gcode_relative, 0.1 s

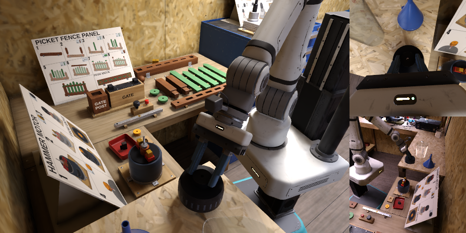R 457 241 223, 52 31 -80, 52 -86 0, 41. Camera 636 533 614, -29 -76 -58, -94 34 2

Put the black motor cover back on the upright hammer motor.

G91 G1 X0.0 Y0.0 Z0.0 A0.0 B0.0 C0.0 S1.4
